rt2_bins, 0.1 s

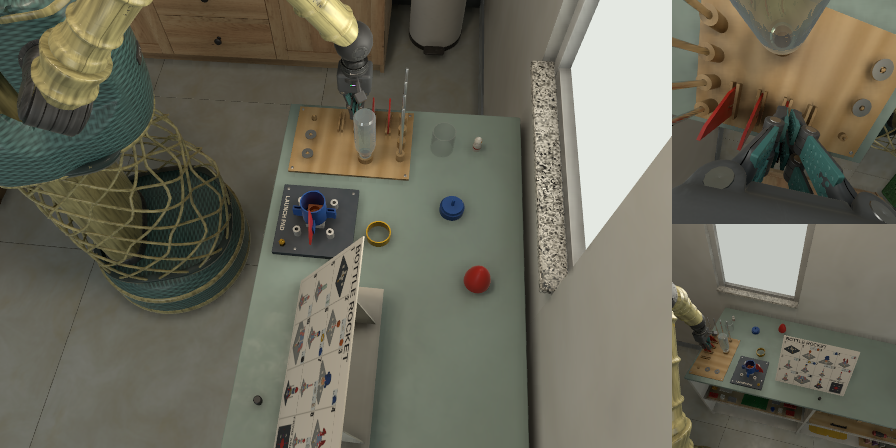R 708 -158 72, 0 0 -100, -96 28 0, 3. Base. Camera 577 -1101 1236, 2 47 -88, 99 -16 -6

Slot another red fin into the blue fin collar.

0 125 127 136 128 128 130 255 128 128 128
